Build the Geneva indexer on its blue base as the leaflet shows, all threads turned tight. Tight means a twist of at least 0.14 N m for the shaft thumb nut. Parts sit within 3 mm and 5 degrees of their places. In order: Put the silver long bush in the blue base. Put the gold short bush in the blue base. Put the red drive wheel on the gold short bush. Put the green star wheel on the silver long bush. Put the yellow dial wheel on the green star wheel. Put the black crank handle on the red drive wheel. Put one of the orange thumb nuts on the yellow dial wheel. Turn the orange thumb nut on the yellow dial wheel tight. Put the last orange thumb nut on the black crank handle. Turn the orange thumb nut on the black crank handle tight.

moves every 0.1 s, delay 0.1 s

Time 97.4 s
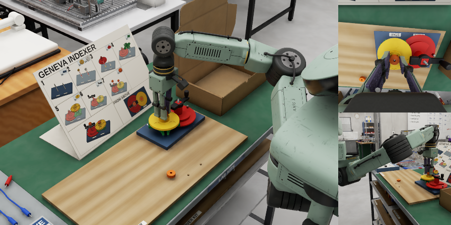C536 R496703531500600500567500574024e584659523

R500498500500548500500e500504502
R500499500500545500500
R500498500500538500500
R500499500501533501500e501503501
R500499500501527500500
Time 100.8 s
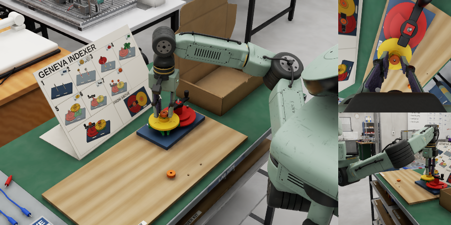C536 R496703531500600500598500481030e584665526

R500500500500445499500e497508503
R500500500500446500500e500500500
R500500500500445500500e499502501
R500500500500445500500e500497499
R500500500500446500500e500500500
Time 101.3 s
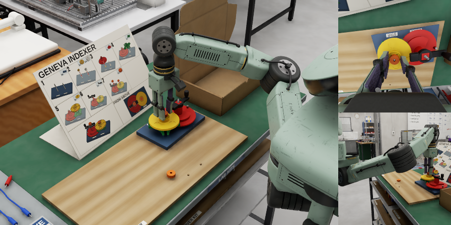C536 R496703531500600500566500575030e582669527

R500499500500445500500e500502501
R500501500500445500500e500499500
R500501500500445500500e500501500
R500500500500446500500e500498499
R500499500500444500500e499500500
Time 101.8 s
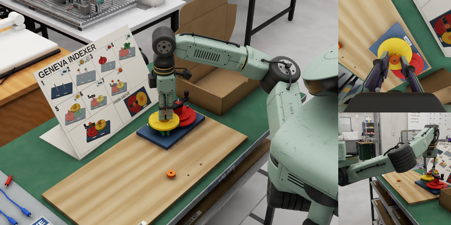C536 R496703531500600500469500595030e582669527

R500499500501446500500e501497499
R500500500500445500500e500499500
R500500500500445500500e500500500
R500501500500445500500e501498499
R500500500500445500500
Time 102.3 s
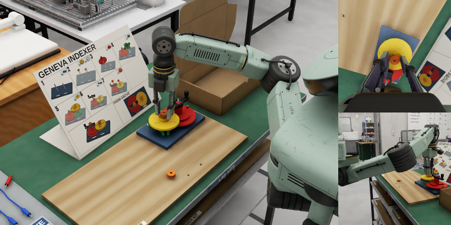C536 R496703531500600500402500522030e582668527

R500499500500445500500e500500500
R500501500500444500500e501498499
R500500500500446500500e500499500
R500500500500444500500e500499500
R500500500500457500500
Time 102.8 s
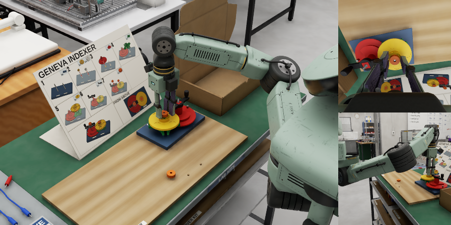C536 R496703531500600500431500427030e582669527

R500500500500480500500
hold
hold
R500500500500500500487
hold
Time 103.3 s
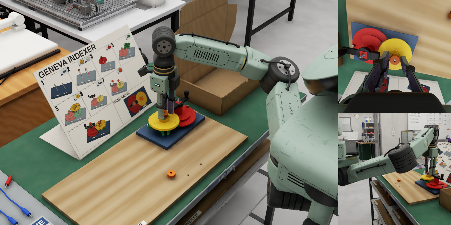C536 R496703531500600500455500411030e582669527

hold
hold
hold
hold
R501500500500500500504
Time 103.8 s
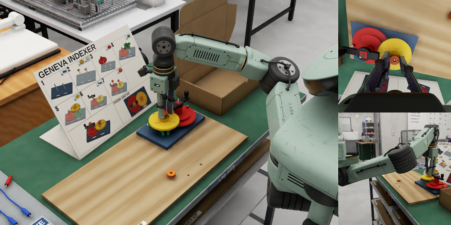C536 R496703531500600500455500411024e582670528

hold
hold
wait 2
R500500500500520500500e502492497
R500500500500539500500e504485494
R501500500500547500500
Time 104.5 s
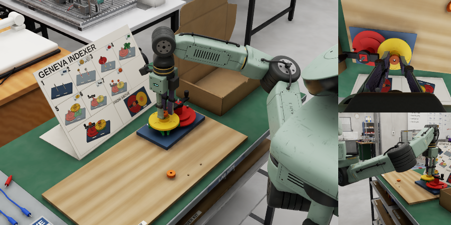C536 R496703531500600500438500421024e582668527

R500500501500547500500e503486494
R501500500500547500500
R501500499500547500500e503484493
R501500500500546500500e501493497
R501500500500544499500
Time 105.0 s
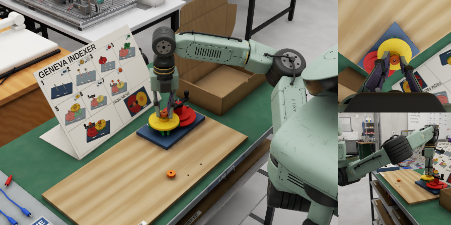C536 R496703531500600500400500496025e584661524

R500500500500539499500
R500500500500534500500
R501500500500527500500e501501501
R501500500500520500500e499508504
R501500500500512500500
